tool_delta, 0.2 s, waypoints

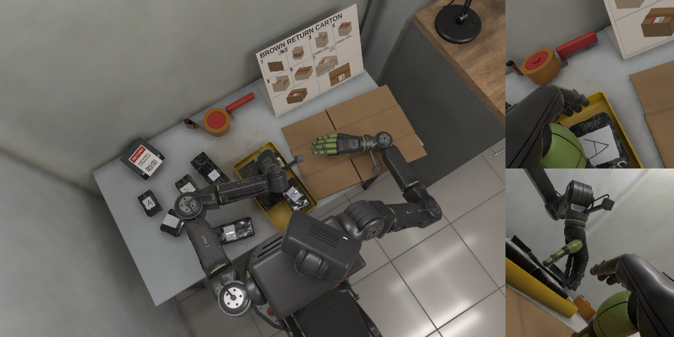R 178 1410 478, -83 55 3, -55 -82 -17, 96, tips 15 -14 120, 21 106 124, 4 106 125, -13 107 122, -28 104 102. L -1 1410 443, 22 97 14, 57 -1 -82, 96, tips 14 12 123, 21 -106 124, 4 -106 125, -12 -107 121, -27 -101 104. Base. Camera 1482, -6 96 28, 100 6 0

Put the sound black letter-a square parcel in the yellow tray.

R500500500t500498499 L506500477500500500500t500500500i500500500m500500500r500500500l499497498 B500500500
